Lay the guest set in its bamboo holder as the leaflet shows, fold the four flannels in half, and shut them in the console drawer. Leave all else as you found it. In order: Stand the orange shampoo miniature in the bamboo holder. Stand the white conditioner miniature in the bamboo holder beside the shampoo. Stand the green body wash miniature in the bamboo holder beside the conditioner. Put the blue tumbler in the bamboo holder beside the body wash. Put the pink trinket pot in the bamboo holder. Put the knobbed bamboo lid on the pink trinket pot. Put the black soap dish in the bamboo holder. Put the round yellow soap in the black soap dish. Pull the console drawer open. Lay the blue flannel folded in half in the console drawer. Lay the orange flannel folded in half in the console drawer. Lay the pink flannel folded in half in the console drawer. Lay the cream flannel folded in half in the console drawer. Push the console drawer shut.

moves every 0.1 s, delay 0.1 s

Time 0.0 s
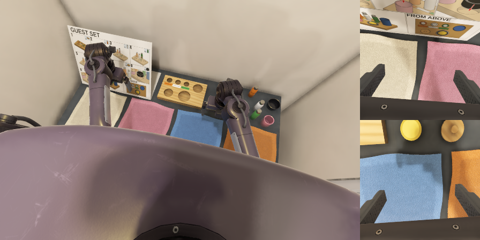C568 R543673325500600500597500476110e557620235 L428669360500600500597500477110e446619271 E514568

R501499499 L501499499
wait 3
Le495499503
hold
Le496498505
hold
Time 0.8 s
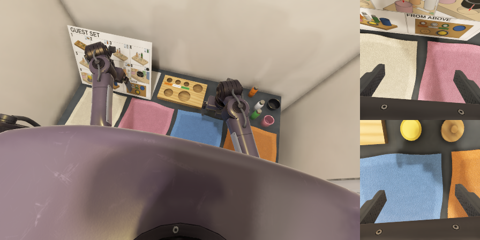C568 R543673325500600500597500476110e557620235 L428669360500600500597500477110e445618271 E514568

R506498494502500500500 L497497488
R514496486505500499500 L490495472
R519495480506500498500 L486494461e493505471
R520494479506500499500 L486493458
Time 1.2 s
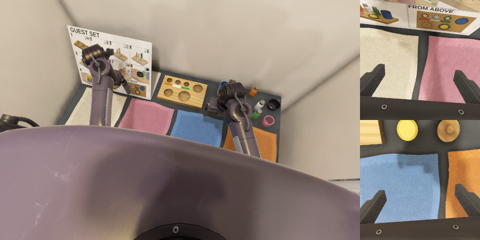C568 R546672322501600503597500476110e559621230 L426668354500600500597500477110e444619266 E514568

R521494481506500499500 L486494460
R521495483506500498500 L486495462
R520495483506500498500 L486495462
R520495482506500499500 L486495461
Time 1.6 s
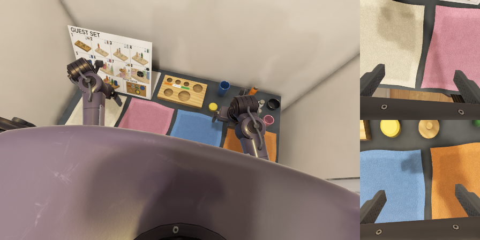C568 R555669315503599513597500476110e563620218 L419666337500600500597500477110e443621252 E514568

R520495481506500498500 L485494461
R520494480507500498500 L485494460
R520494481507500498500 L486494460
R520494482506500499500 L486494461
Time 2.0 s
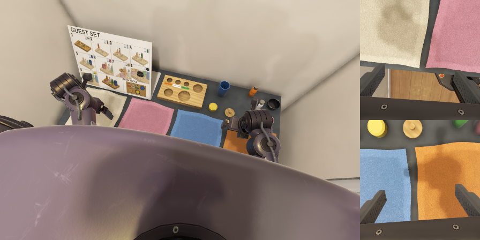C568 R564667307505597523597500477110e564617204 L413664320500600500597500477110e446619239 E514568

R520494482506499499500 L486495461e512494477
R520495482506500498500 L485495461e511493479
R514496486504500498500 L489496471e508495486
R506498493502500499500 L496498488e502498494
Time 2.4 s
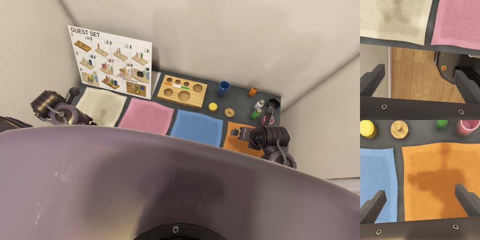C568 R573665300507595532597500477110e557612192 L406661303500600500597500477110e453617229 E514568

L499500498e498499498
R501500501 Le498500499
hold
hold
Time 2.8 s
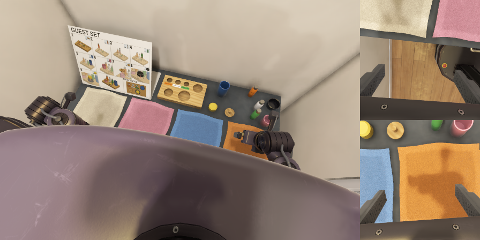C568 R575664298508594533597500477110e556611191 L405661300500600500597500477110e454616228 E514568

hold
Le492499498
Le486499497
hold
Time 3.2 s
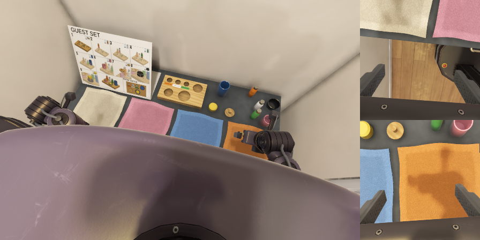C568 R575664298508594533597500477110e556611191 L405661300500600500597500477110e452616227 E514568

hold
hold
hold
B500506500
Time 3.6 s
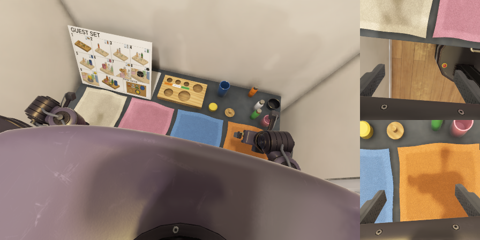C568 R575664298508594533597500477110e556611191 L405661300500600500597500477110e450616227 E514568

B500519500
B500533500
B500542500
B500544500
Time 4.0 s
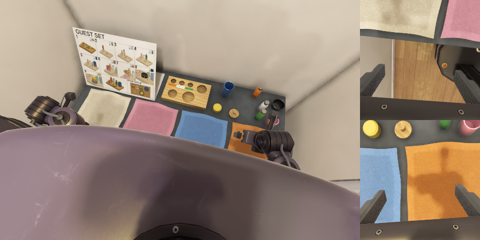C568 R573665299507594533597500477110e556611191 L404660300499600500597501477110e450616227 E514568

B500539500
B500527500
L506497497501500501500 B500511500
hold
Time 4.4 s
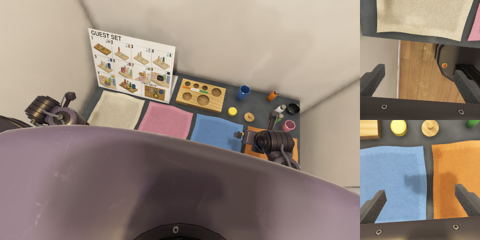C568 R576664298509594533597499477110e560611190 L407662299501600500597499477110e454616226 E514568

L507496498
hold
hold
hold
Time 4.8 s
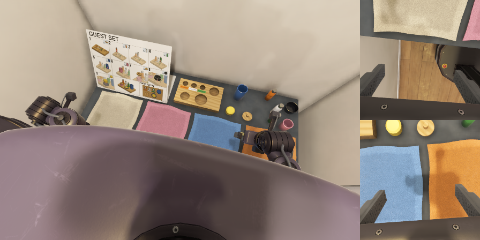C568 R574665298508594533597500477110e554611191 L405660300499600501597501477110e449616227 E514568

hold
hold
hold
hold
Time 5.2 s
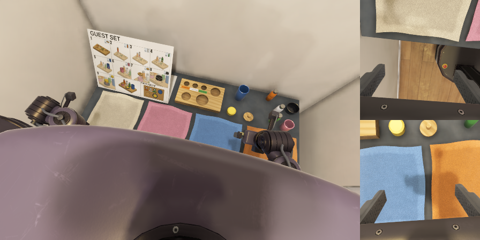C568 R575664298508594533597500477110e557611190 L405661300500600500597500477110e451616227 E514568

R515500515503503499500
R527499532505507498500
R532498538506508498500
R533499537506508498500
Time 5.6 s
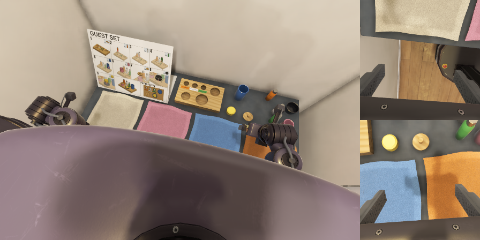C568 R582664308512592537596499470110e557614197 L405661300500600500597500477110e451616227 E514568

R532499536506507497500
R533498535506507497500
R533498535506508498500
R532498535507508497500
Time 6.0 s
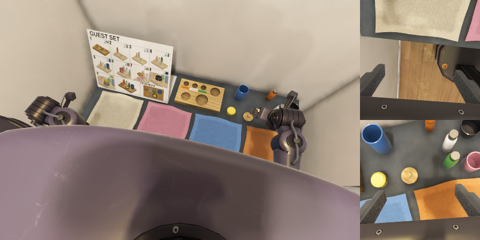C568 R597664324520588543591499460110e562619211 L405661300500600500597500477110e451616227 E514568

R532498536507508497500
R530498533506507498500
R518498519503504498500
R505499505501501499500
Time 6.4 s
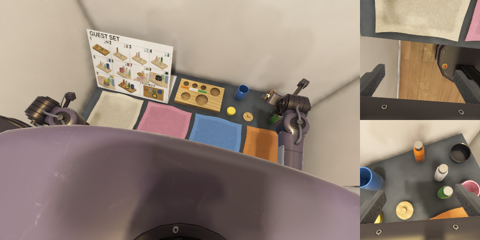C568 R610664339528583548586500450110e569620225 L405661300500600500597500477110e450616226 E514568

hold
hold
hold
hold
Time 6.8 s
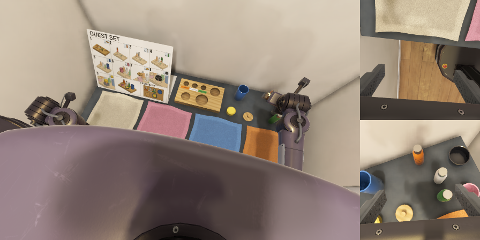C568 R610663340528583549586500449110e570620226 L405661300500600501597500477110e451616227 E514568

L500500500
R500499499 L500502500
Re501506500 L500505499e499506500
Re501510500 L500508498e498510500
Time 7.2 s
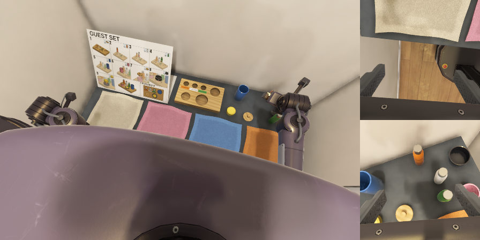C568 R610663340528583549586500450110e570620226 L405661300500600500597500477110e451616226 E514568

Re501512501 L500510498e498512500
R500498499e501513502 L499512499e499513500
Re500515502 L500514499e499516501
Re500517503 L500516500e499517500
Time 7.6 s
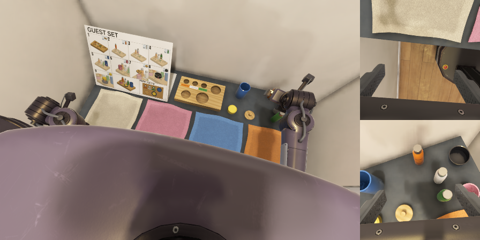C568 R610657340528583549586500449110e570619226 L405661300500600500597500477110e451615226 E514568

Re501519504 L500518499e499519500
Re501520504 L500519499e499520500
R500498499e501520505 L500520499e499520500
Re501520505 L500520499e499520501
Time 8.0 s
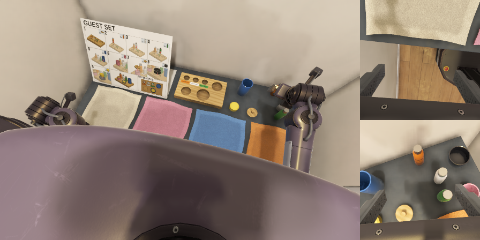C568 R610649340528583549586500450110e570619227 L405661300500600500597500477110e451615226 E514568

Re501520506 L500520499e500520501
Re501520507 L500520499e500520501
Re501520507 L499519499e499520500
Re501520507 L499518499e498520500
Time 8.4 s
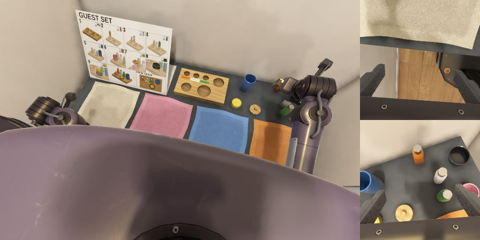C568 R610640340528583549586500449110e570619229 L405661300500600500597500477110e451615227 E514568

R500500499e501519507 L500517499e498519500
Re501516507 L500515499e498516500
Re501513506 L500513499e499514500
R500500499e501511505 L500511499e499511500
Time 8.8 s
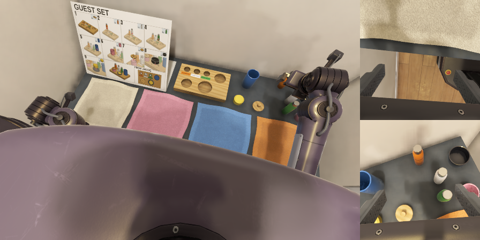C568 R610632340528583549586500450110e571619232 L405661300500600500597500477110e451615226 E514568

Re501508504 L500508499e499509500
L500505499e499506501
L500503499e500503501
hold
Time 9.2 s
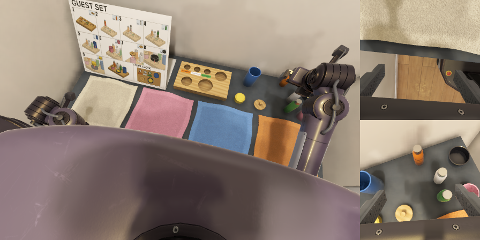C568 R610629340528583549586500450110e571620234 L405661300500600500597500477110e450616226 E514568

hold
R505508508500499500488
R510515516500498500476
R511517519500498500500e499499515
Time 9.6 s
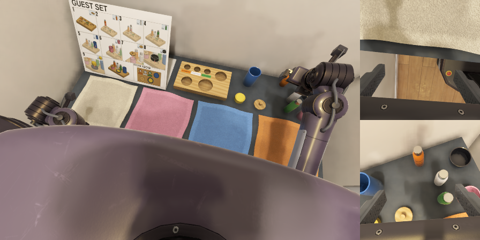C568 R612631343528583549587500450110e571620235 L405661300500600500597500477110e451616227 E514568

R511517519501498500464
R511516518501498500500
R512516517500497499460
R511516518500497499500
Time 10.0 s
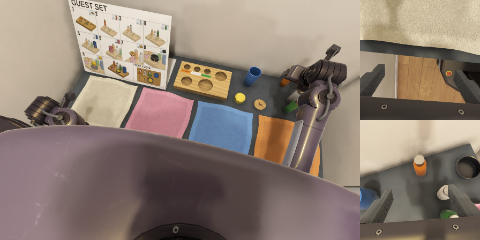C568 R616639351526583550588500453080e570619242 L405661300500600500597500477110e451616226 E514568

R512516518500498500477
R512516518500498500500
R510515517501498500500
R506509510
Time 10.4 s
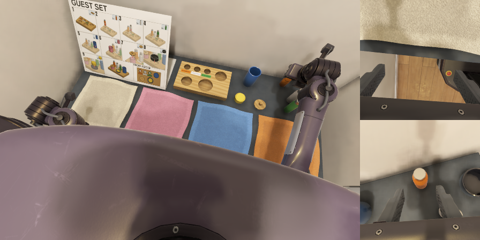C568 R621646360524583551590500457050e573616249 L405661299500600500597500477110e451616226 E514568

hold
hold
hold
hold
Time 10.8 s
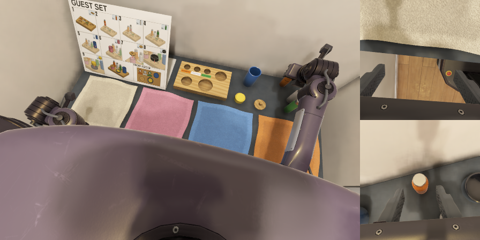C568 R622648362524582551590500457050e573615251 L405661299500600500597500477110e451616226 E514568

hold
R502506503500499500500
R504513507
R505515508
R505515509
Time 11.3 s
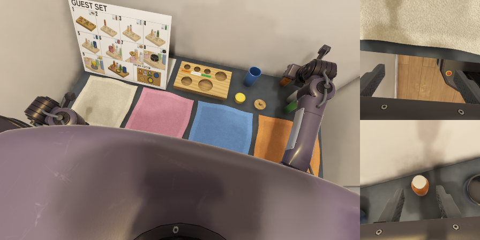C568 R623651364524582551591500458050e574615253 L405661300500600500597500477110e451616226 E514568

R505514509
R504513507499500500500
R502508504
hold
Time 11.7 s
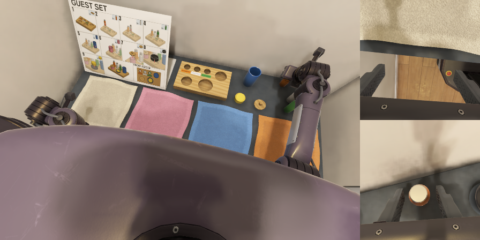C568 R625658368524583551591500458050e576612257 L405661299500600500597500477110e451616226 E514568

hold
hold
hold
hold
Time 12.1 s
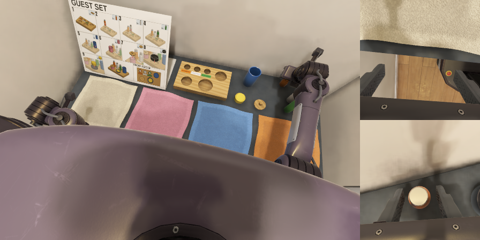C568 R625658368524583551591500458050e576612257 L405661299500600500597500477110e451616226 E514568

R499499499
hold
hold
hold
R500499499500500500495
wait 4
R499499499501500500495
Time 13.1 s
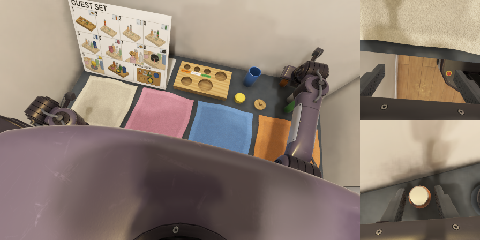C568 R625658368524583551591500458045e576612257 L405661299500600500597500477110e451616226 E514568

hold
R500499498500500500495
R500499499
R500499499500500500495
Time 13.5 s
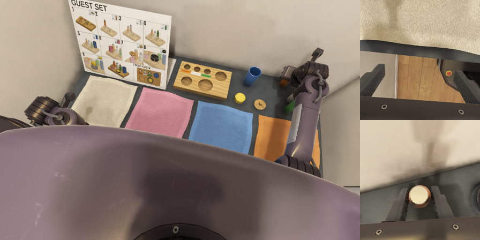C568 R625658368524583551591500458035e576612257 L405661299500600500597500477110e451616226 E514568

hold
R500499499500500500495
hold
R499499499500500500495
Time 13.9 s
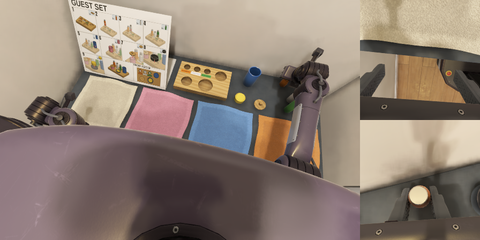C568 R625658368524583551591500458029e576612257 L405661299500600500597500477110e451616226 E514568

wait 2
R500491499
R499481498
R498471497
R497465496
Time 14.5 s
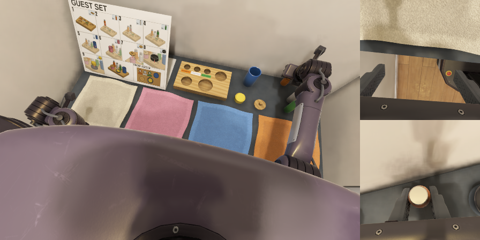C568 R625654368523583551591500458029e576613257 L405661299500600500597500477110e450616226 E514568

R491462497500499500500
R483463497
R473469498500497499500
R465477500500494500500
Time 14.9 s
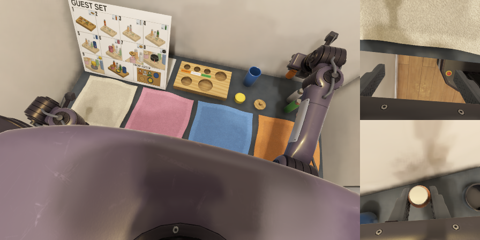C568 R621638366523583551591500459029e575613257 L405661299500600500597500477110e450616226 E514568

R460485502500493500500
R457491504500493500500
R457496504500493500500
R457498505500493500500
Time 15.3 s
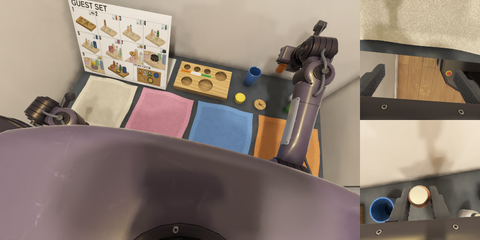C568 R604631367519583553595499468029e571614255 L405661299500600500597500477110e451616226 E514568

R456499505500493500500
R456500506500493501500
R457500506500493501500
R458500506500493500500
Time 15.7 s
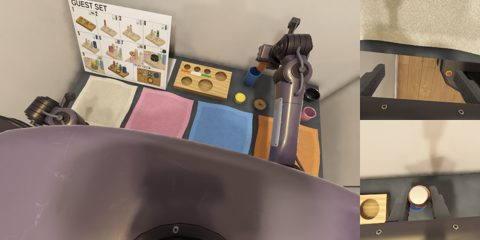C568 R584631370512583555598500478029e568615255 L405661299500600500597500477110e451616226 E514568

R457502507500493500500
R458503508501493500500
R458504509501494500500
R459505510500493500500
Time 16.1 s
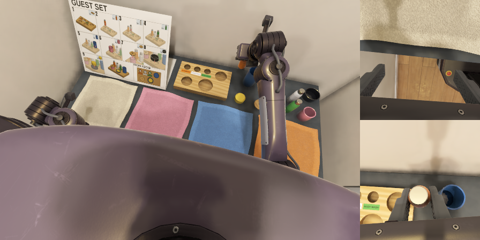C568 R565632373507583556599499489029e565615256 L405661299500600500597500477110e451616226 E514568

R459506510500493500500
R458506510500493501500
R459506510500493501500
R459505510500494500500
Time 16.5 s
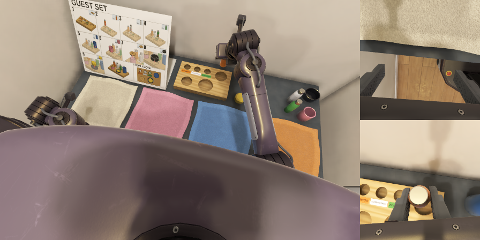C568 R546635378501583556600499499029e562613261 L405661299500600500597500477110e451616226 E514568

R459506509500495500500
R459506509
R460507510501498500500
R462509510501499500500
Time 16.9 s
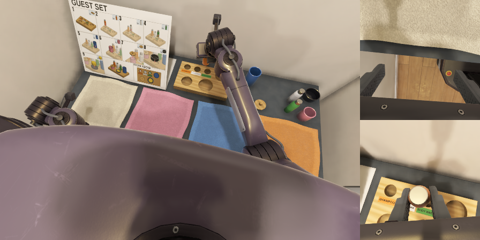C568 R527638383497583556600500506029e557609267 L405661299500600500597500477110e451616226 E514568

R467514508
R474518506e493488514
R484519504e499490512
R493516502e500493509
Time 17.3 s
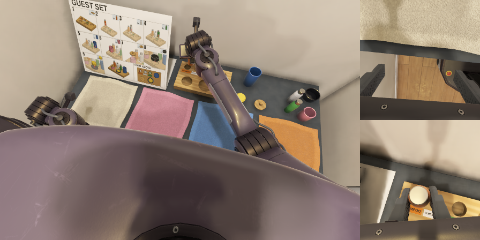C568 R512645387497583556600499507029e552604274 L405661299500600500597500477110e451616226 E514568

R497509500e500496505
R500502499
hold
hold
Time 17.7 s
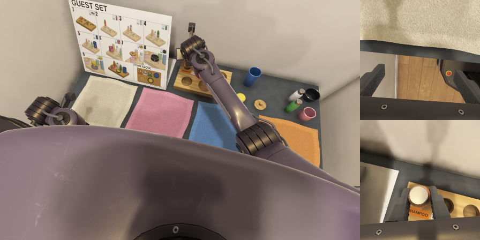C568 R510650388496583556600500507029e552602276 L405661299500600500597500477110e451616226 E514568

hold
hold
R502498499
R502498498
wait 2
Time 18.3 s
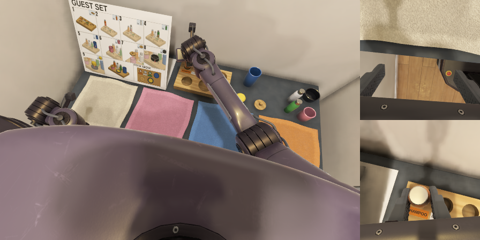C568 R510650388496583556600499507029e552603275 L405661299500600500597500477110e451616226 E514568

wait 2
R500500500
R500501500
R500502500500500501500
R500503499
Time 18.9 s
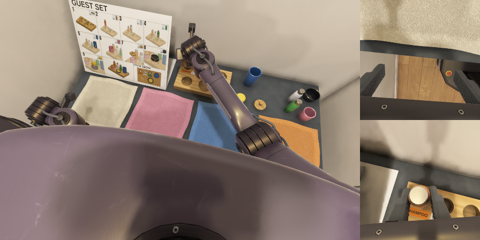C568 R510651388496583556600500507029e552602276 L405661299500600500597500477110e451616226 E514568

R501503499
R501503499
R501503499
R501505499
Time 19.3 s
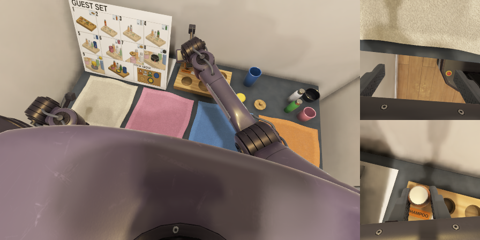C568 R510652388496583556600500507029e552602276 L405661299500600500597500477110e451616226 E514568

R501504499
R501503499
R501503499
R501503499
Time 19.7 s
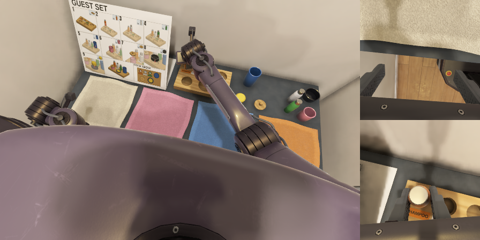C568 R510654388496583556600500507029e552602276 L405661299500600500597500477110e451616226 E514568

R501503499
R501504499
R501499499
hold
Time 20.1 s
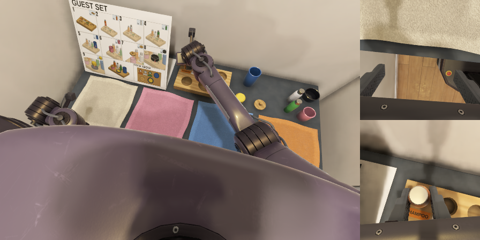C568 R510655389496583556600500507029e551602276 L405661300500600500597500477110e451616226 E514568

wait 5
R500500499
hold
R500501499
R501502499
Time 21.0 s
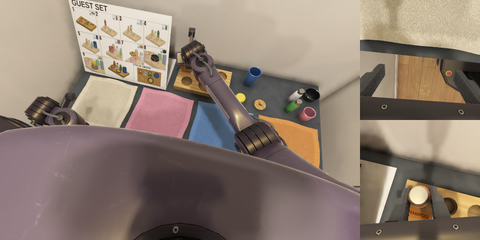C568 R510655388496583556600500507029e551602276 L405661299500600500597500477110e451616226 E514568

hold
hold
R501499499
hold
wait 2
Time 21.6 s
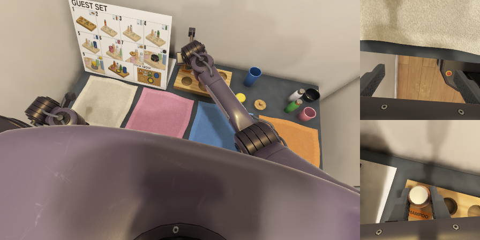C568 R510655388496583556600500507029e551602276 L405661299500600500597500477110e451616226 E514568

R500499499501500500513
hold
hold
hold
R501499499
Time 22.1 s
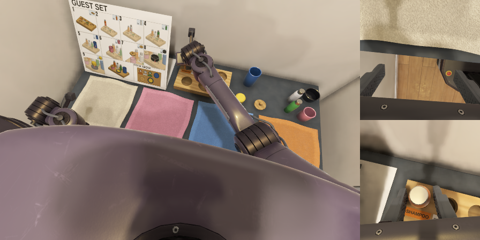C568 R510655388496582556600500507042e551602276 L405661299500600500597500477110e451616226 E514568

hold
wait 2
R501493494499500500500
R501486489
R502477485
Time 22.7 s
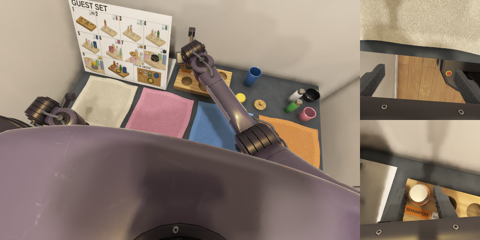C568 R510653387496583556600500507042e552603275 L405661299500600500597500477110e451616226 E514568

R504471481
R511469479
R520472478500501500500
R530480479499504500500
